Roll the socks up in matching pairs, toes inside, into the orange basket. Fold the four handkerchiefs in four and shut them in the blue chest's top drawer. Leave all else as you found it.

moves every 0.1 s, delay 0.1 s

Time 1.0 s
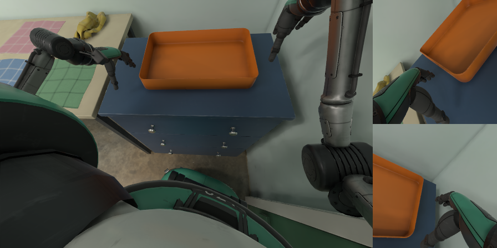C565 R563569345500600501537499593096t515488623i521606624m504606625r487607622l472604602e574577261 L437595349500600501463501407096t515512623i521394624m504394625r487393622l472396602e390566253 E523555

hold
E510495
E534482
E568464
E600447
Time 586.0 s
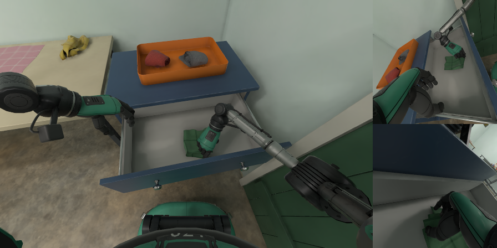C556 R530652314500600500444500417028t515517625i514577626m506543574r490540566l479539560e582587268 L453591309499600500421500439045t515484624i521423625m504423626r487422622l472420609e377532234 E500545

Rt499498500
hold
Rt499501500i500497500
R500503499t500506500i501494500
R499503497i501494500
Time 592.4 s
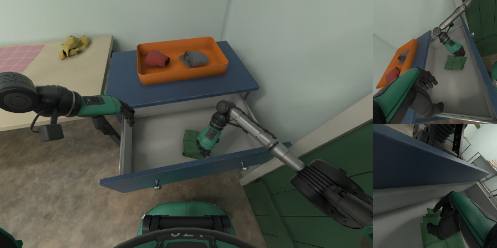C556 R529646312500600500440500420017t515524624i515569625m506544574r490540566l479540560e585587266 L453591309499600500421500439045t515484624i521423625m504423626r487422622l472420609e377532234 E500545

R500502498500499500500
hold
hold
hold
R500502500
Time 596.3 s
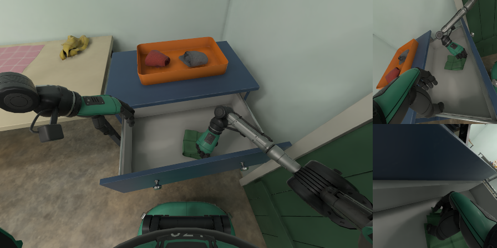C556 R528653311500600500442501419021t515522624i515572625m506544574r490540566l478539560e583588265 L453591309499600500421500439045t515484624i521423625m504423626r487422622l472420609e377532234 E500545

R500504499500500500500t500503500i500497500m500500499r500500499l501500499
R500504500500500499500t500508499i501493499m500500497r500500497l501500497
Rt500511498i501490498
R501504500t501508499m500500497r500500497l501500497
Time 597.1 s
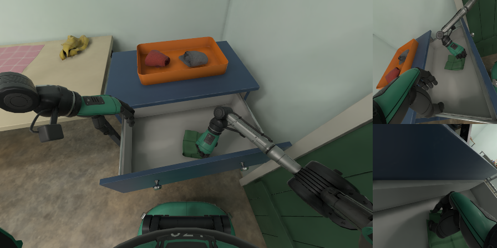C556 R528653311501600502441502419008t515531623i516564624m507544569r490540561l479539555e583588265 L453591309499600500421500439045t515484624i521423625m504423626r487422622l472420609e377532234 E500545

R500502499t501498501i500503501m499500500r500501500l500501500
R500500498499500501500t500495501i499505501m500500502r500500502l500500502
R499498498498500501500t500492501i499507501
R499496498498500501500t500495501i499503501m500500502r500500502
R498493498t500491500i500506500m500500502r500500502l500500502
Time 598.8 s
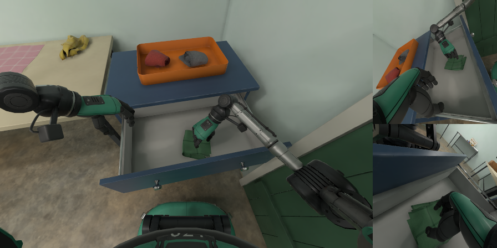C556 R522640320500600499416500446029t515516624i515577625m506543574r490540566l479539559e583588266 L453591309499600500421500439045t515484624i521423625m504423626r487422622l472420609e377532234 E500545

hold
R503504495501494500500t500504500i500496500
R506507490501489500500t500505500i500495500
R507509488501487499500t500505500
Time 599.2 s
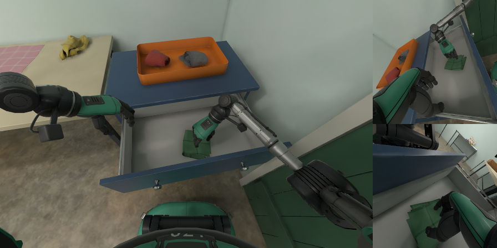C556 R522640320500600500416500446029t515516624i515577625m506543574r490540566l479539559e583588265 L453591309499600500421500439045t515484624i521423625m504423626r487422622l472420609e377532234 E500545

R507509489501487499500t501509499i501492499m500500499r500500499
R507509489501487499500t500501500i500499500m499500500r500500501
R507508489500487499500t500499500
R507508488500487499500m500500501
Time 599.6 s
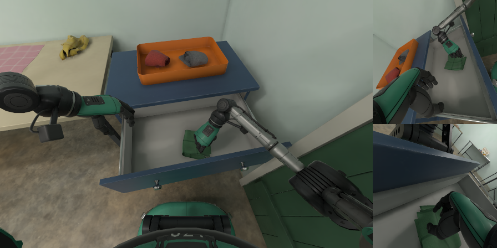C556 R526645315501600502429502429017t515524624i515569625m506543574r490540566l479539559e584588265 L453591309499600500421500439045t515484624i521423625m504423626r487422622l472420609e377532234 E500545

R507508489501488500500
R504508493501492500500
R502508497
R500508499
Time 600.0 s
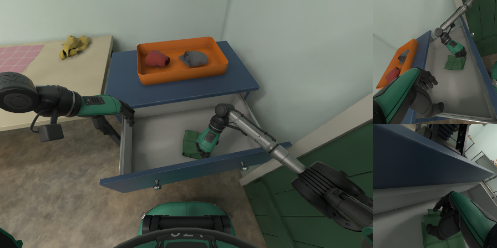C556 R528648311501600503442503419021t515522624i515571625m506543575r490540567l479539559e585588264 L453591309499600500421500439045t515484624i521423625m504423626r487422622l472420609e377532234 E500545

R500507500
R500507500
R500507500
hold
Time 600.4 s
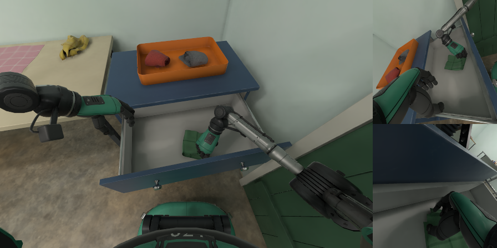C556 R528652311501600503442503419021t515522624i515571625m506543575r490540567l479539559e584588264 L453591309499600500421500439045t515484624i521423625m504423626r487422622l472420609e377532234 E500545

hold
hold
R500501500i500501500
R500502500
R500503500
hold
R500503500
R500504500i499502501
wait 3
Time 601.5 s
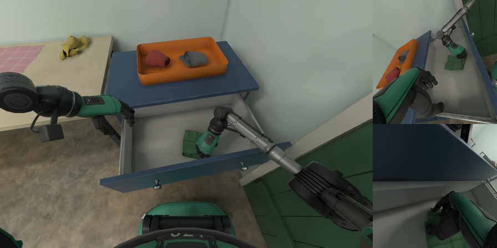C556 R528653311501600502442503419020t515521624i515571625m506543575r490540567l479539559e584588265 L453591309499600500421500439045t515484624i521423625m504423626r487422622l472420609e377532234 E500545

hold
R501503500t500502500i499499500r500500499
Rt501507499i501493499m500500498r500501498l500500499
Rt501512498i501488498m500500497r500500497l500500497
Rt501511498m500500497r500500497
Rt500511498i501488497m500500497r500500497l501500497
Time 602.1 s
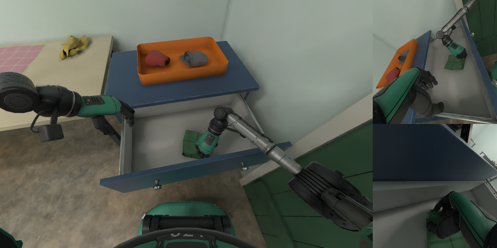C556 R528653311501600503442503419012t516528623i516566625m506543573r490540565l479539558e584588264 L453591309499600500421500439045t515484624i521423625m504423626r487422622l472420609e377532234 E500545

R500502500t500505499i501495499m500500497r500500497
R500502500t500500501i500500501m500500497r500500497l501501498
R500503500t500497501i499503501m500500497r500500497l500500498
Ri499503501m500500497r499501498l500501498
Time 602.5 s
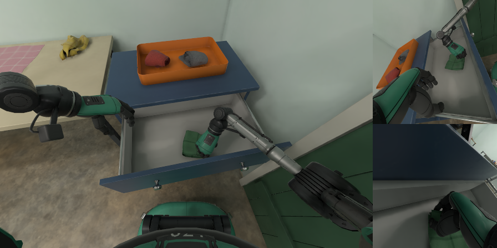C556 R528653311501600503442503419000t516536622i517557623m506543568r491540560l479540554e584588264 L453591309499600500421500439045t515484624i521423625m504423626r487422622l472420609e377532234 E500545

Rt499496502m500501499l500501500
Rt499495502i499504502r499501501
Rt500493502i499507502m500500502r500500502l500500502
Rt500491502i499509502m500501504l500500503
Rt500491502i499510502m500501504r500500502l500500503
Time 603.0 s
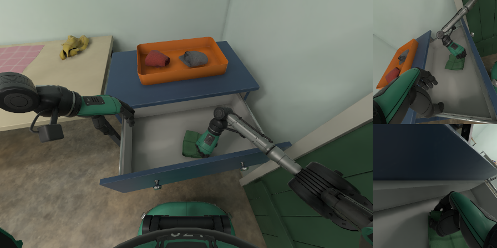C556 R528653311501600503442503419001t515535623i516558624m507544568r490541561l479541555e584588265 L453591309499600500421500439045t515484624i521423625m504423626r487422622l472420609e377532234 E500545

R500503499t499491502i498511502m500501504r500500502l500500502
Rt499491502i498511502r500500502l500500502
Rt499492501i498510502r500500502
Rt500493501i499510502m500499501r500500502l500499501
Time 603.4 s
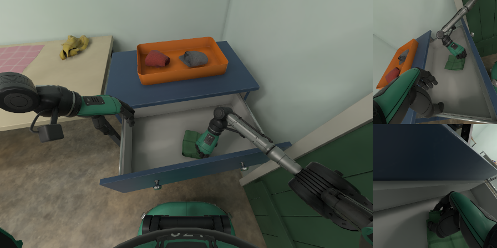C556 R528653311501600503442503419012t515528624i515564625m507545572r490541563l478541558e584588265 L453591309499600500421500439045t515484624i521423625m504423626r487422622l472420609e377532234 E500545

R501503499t501496500i499508501r500500502
Rt501498500m500499501r500500502
Rt501500500i499508501m500499501l501500501
Rt501506499i500499500l501499501
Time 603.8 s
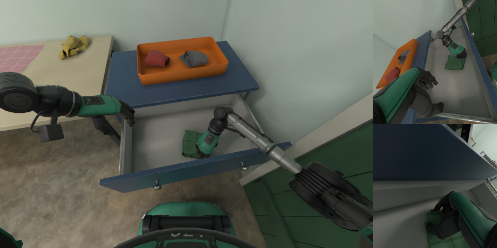C556 R528653311501600503442503419016t515524624i515566625m507544573r490540566l478540559e584588264 L453591309499600500421500439045t515484624i521423625m504423626r487422622l472420609e377532234 E500545

Rt501514497i501490498m500500498r500500498l501500499
Rt502522494i503482495m500500497r500500497l500500497
R501503500t502520494i503481494m500500497r500500497l501500497
Rt501512496m500500497r500500497l501500498
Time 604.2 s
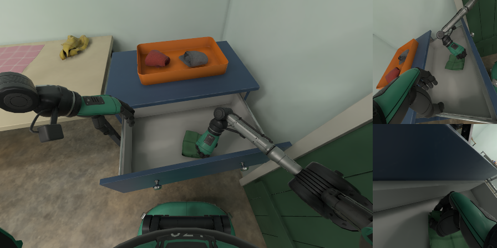C556 R528653311501600503442503419000t516539621i517555622m507544571r490540564l479539557e584588264 L453591309499600500421500439045t515484624i521423625m504423626r487422622l472420609e377532234 E500545

Rt500505499i500496499m500500497r500500497l501501498
Rt500500501i500499501m500500497r500500497l500500498
R500499500t500498501i500501501m500500497r500500497l500500498
R500497500t500497501i500502501m500500497l500500498
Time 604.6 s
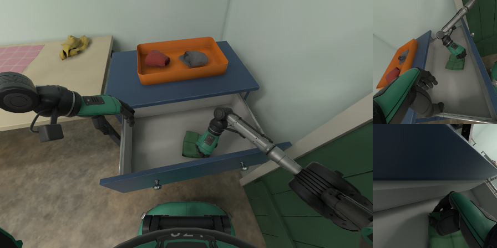C556 R528653311501600503442503419000t516539622i517555623m507544568r490540560l479540554e584588264 L453591309499600500421500439045t515484624i521423625m504423626r487422622l472420609e377532234 E500545

R500496500t500497501m500501498r500501499l500501499
R500494499i499503501m499500500l500501500
R498493497t500498501m499500502r500501501l500500502
R496492494t499498501i499503501m500499503r500500502
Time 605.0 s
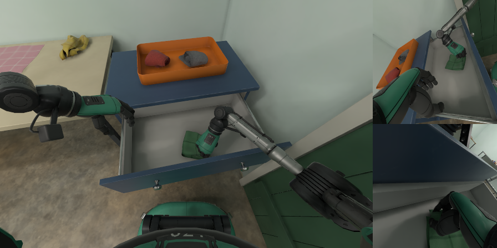C556 R528651310501600503442503419000t516536623i516558624m506544566r490541559l479541553e584588264 L453591309499600500421500439045t515484624i521423625m504423626r487422622l472420609e377532234 E500545

R496488496t500498501m500500503r500500503l500499503
R498484500m500500503
R499481502t500494501i499506501m500500505r500499505l500499504
R499482502t500493500m500500505l501499503
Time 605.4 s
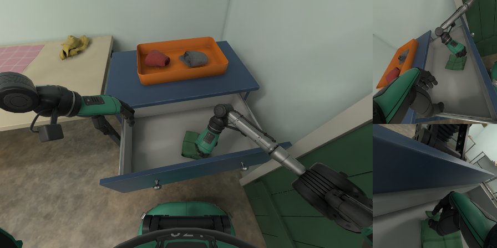C556 R527646309501600503442504419003t515534624i516560625m506544570r490541562l478540557e586588264 L453591309499600500421500439045t515484624i521423625m504423626r487422622l472420609e377532234 E500545

R499488501m500500502r500500502l500500502
Ri500502500m500500501r500500501l500500501
Rt500499500
hold
R499499501500501500500t500497501i500503500
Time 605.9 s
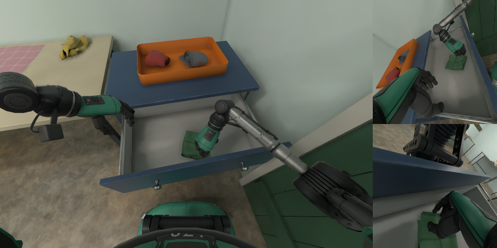C556 R527642310501600503442503419013t515527624i515566626m506543574r490540566l478539560e586587264 L453591309499600500421500439045t515484624i521423625m504423626r487422622l472420609e377532234 E500545

R497499504500507500500t500492501i500509500
R495499506500513500500t500490500i500511500
R494500507500516500500
R493500508500517501500
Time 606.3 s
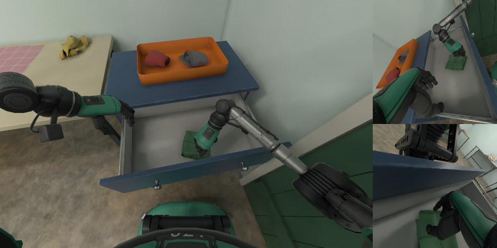C556 R526642311502600503434503425024t515520625i515574626m506543574r490540566l478539560e586588264 L453591309499600500421500439045t515484624i521423625m504423626r487422622l472420609e377532234 E500545

R493499508500517501500
R493499508500516501500
R493499508500516500500
R493499508500516500500
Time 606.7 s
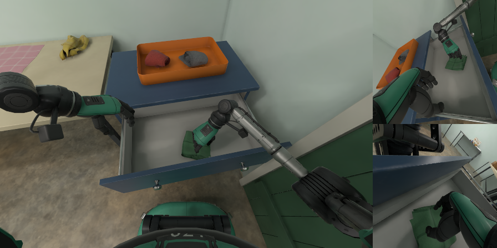C556 R522641315501600502416502445029t515517624i515578626m506543574r490540566l478539560e586589262 L453591309499600500421500439045t515484624i521423625m504423626r487422622l472420609e377532234 E500545

R493500508500516501500
R493500507500516501500
R493499508500517500500
R493499508500516500500
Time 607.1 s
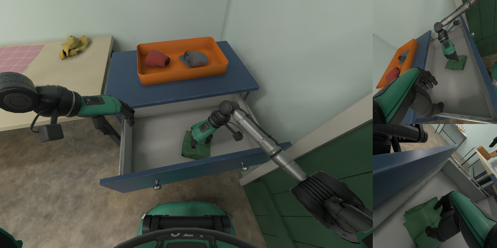C556 R519641318501600501406501467029t515517624i515578626m506543574r490540566l478539560e585591260 L453591309499600500421500439045t515484624i521423625m504423626r487422622l472420609e377532234 E500545

R493499507500516501500
R494499508500516501500
R494500508500516500500
R493500508500516500500
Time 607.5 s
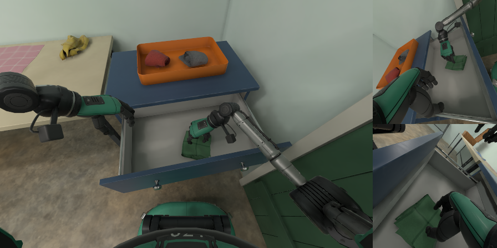C556 R517641321500600500401500487029t515517624i515578626m506543574r490540566l478539560e584592257 L453591309499600500421500439045t515484624i521423625m504423626r487422622l472420609e377532234 E500545

R493499508501517500500
R493499507501515500500
R496499503500509500500
R499499501
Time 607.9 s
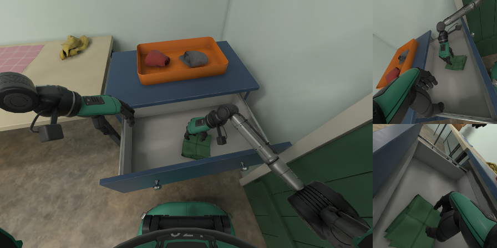C556 R514641325500600500401500512029t515516624i515578626m506543574r490540566l478539560e583594255 L453591309499600500421500439045t515484624i521423625m504423626r487422622l472420609e377532234 E500545

hold
hold
R501503500t500504500i500496500
R501505499t500510500i500490500
R501506499501501500500t500512500i500487500
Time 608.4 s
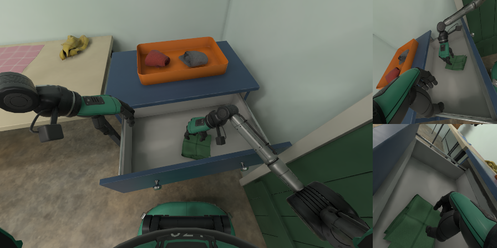C556 R514641325500600500401500514028t515517624i515577626m506543574r490540566l478539560e582594254 L453591309499600500421500439045t515484624i521423625m504423626r487422622l472420609e377532234 E500545

R501506499t500511500i500491500
R502506500500501500500t501510498i501488497m500500499r500500499l501500499
R502506500t500499500i500497499m500500501r499500500l501500500
R501506500t500499500i500498500m500500501
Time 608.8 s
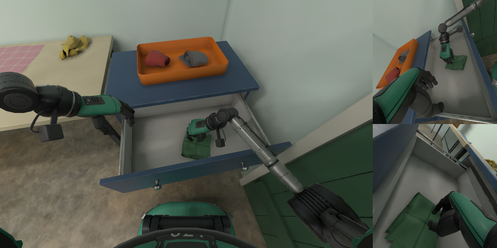C556 R514644325500600500401500515004t516533623i516560624m507543573r490540566l479539559e582595253 L453591309499600500421500439045t515484624i521423625m504423626r487422622l472420609e377532234 E500545

R501506499500501500500t501513496i502487496m500500499r500501499l500501499
R501505499t500500501i500501501m499500500r500501500l500501500
R502505500501501500500t500503500i500498500
R501506500t499494502i498508502m500500501r500500501l500499501
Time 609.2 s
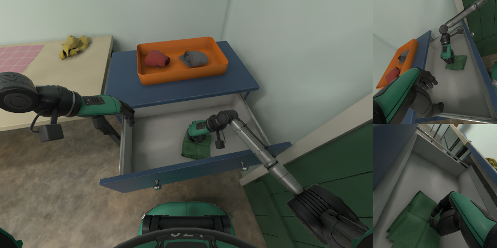C556 R515646325500600500401500516000t516535623i516557624m506543574r490541565l479540559e582595253 L453591309499600500421500439045t515484624i521423625m504423626r487422622l472420609e377532234 E500545

R501507500i499505501
R500507499
R500507500
R500507500
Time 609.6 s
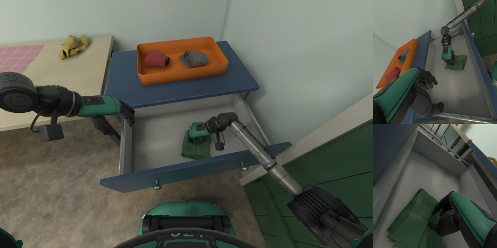C556 R515649325500600501401500516006t515532624i515562625m506543575r490541566l479539560e582595252 L453591309499600500421500439045t515484624i521423625m504423626r487422622l472420609e377532234 E500545

R500506500
hold
hold
R500500500
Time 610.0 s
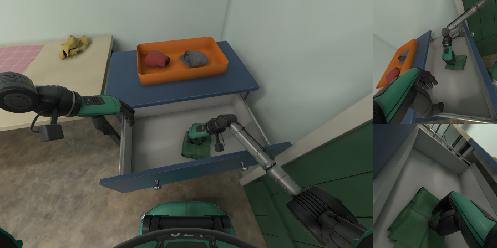C556 R515652325500600501401500516006t515532624i515562625m506543575r490541566l479539560e581596252 L453591309499600500421500439045t515484624i521423625m504423626r487422622l472420609e377532234 E500545

hold
hold
R500500500
hold
R500501499
hold
R500501500
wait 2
Rt500499500
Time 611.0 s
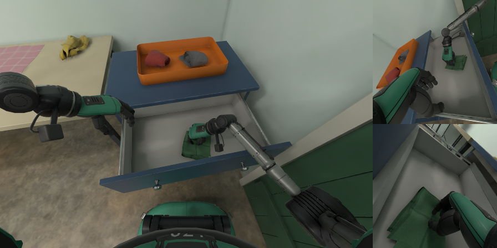C556 R515652325500600501401500516006t515532624i515562625m506543575r490541566l479539560e581596252 L453591309499600500421500439045t515484624i521423625m504423626r487422622l472420609e377532234 E500545

R502500500
R509500502500498500500i500501500
R517501505500497500500
R521501507500496500500t501499501
R522500507500496500500
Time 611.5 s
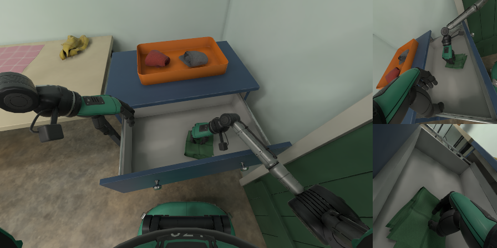C556 R520652326500600501401500513006t515532624i515562625m506543575r490541566l479539560e583595252 L453591309499600500421500439045t515484624i521423625m504423626r487422622l472420609e377532234 E500545

R522500507500496500500
R522501507499496500500
R522501507499496500500
R522501507500496500500t499498500
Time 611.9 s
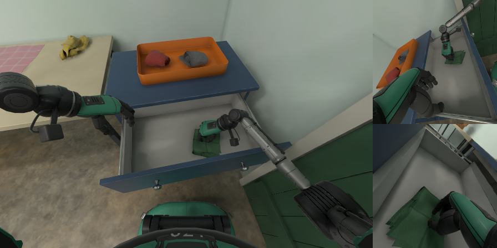C556 R528652329500600500400500507006t516532625i515563625m506543575r490541566l479539560e586593255 L453591309499600500421500439045t515484624i521423625m504423626r487422622l472420609e377532234 E500545

R522501507500496500500
R522500506500496500500
R522500506500496500500
R522501507500495500500t499498500
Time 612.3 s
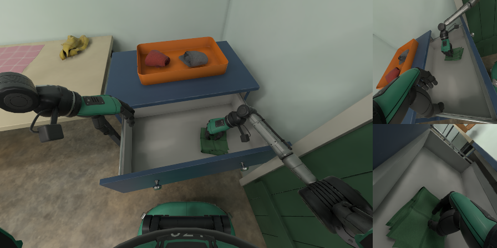C556 R536652331500600500400500502006t515532624i515563625m506543575r490541566l479539560e589591257 L453591309499600500421500439045t515484624i521423625m504423626r487422622l472420609e377532234 E500545

R522501507500495500500
R522500507500496500500
R521500506500496500500
R521501507500496500500
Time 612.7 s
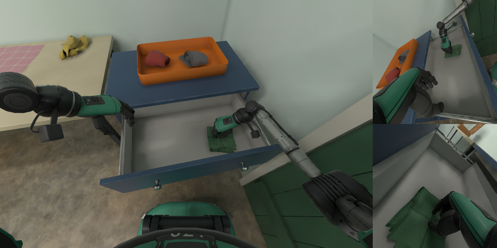C556 R547652334500600500400500495007t515531624i515563625m506543575r490541566l479539560e590588260 L453591309499600500421500439045t515484624i521423625m504423626r487422622l472420609e377532234 E500545

R521501507499496500500i499500500
R522501506500496500500
R522501506500496500500
R520500506500496500500
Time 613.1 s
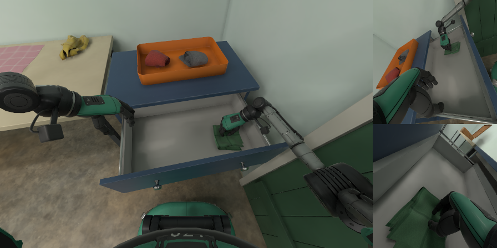C556 R556652337499600500401499488007t515531624i515563625m506543575r490541566l479539560e591585264 L453591309499600500421500439045t515484624i521423625m504423626r487422622l472420609e377532234 E500545

R513501504
Ri500499500
hold
Rt500498501
R500500500
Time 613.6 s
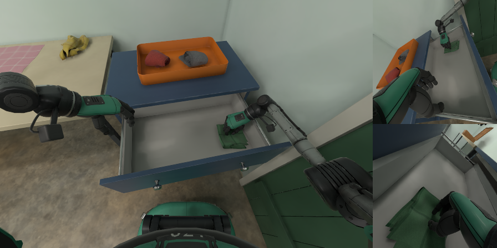C556 R560652339499600500401499486006t515531624i515562626m506543575r490541566l479539560e591583266 L453591309499600500421500439045t515484624i521423625m504423626r487422622l472420609e377532234 E500545

R500495500
R500489499
R499485500t500501500i500501500
R499485500
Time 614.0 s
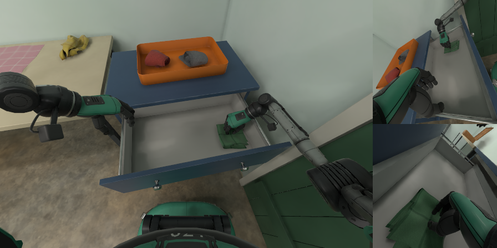C556 R560649338500600500401500486008t515530625i515562625m506543575r490541566l479539560e592583266 L453591309499600500421500439045t515484624i521423625m504423626r487422622l472420609e377532234 E500545

R499485500
R500487500
R500492500
hold
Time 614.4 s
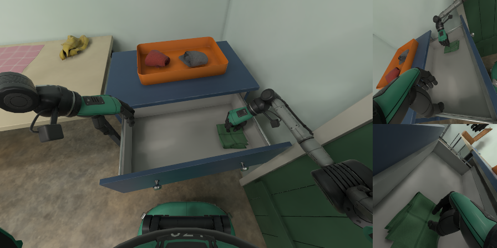C556 R560644339500600500401500486007t515531625i515562625m506543575r490541566l479539560e594583265 L453591309499600500421500439045t515484624i521423625m504423626r487422622l472420609e377532234 E500545

R500499500
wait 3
R499500500
hold
R499500500
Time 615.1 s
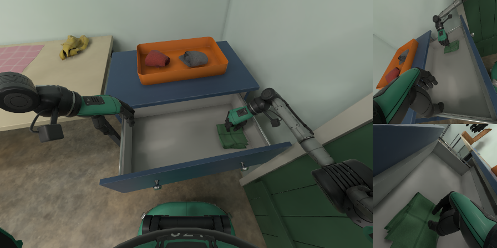C556 R560643339499600500401499486007t515531625i515562625m506543575r490541566l479539560e594583265 L453591309499600500421500439045t515484624i521423625m504423626r487422622l472420609e377532234 E500545

hold
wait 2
R495485500t500495500i499505500 L505498512500505500500t500502500i500498500m500498500r500498500l500498500
R489470500500501500500t500490500i499511500 L510496525500510500500
R487464501t500485500i500515500 L512496531500512499500r500498500
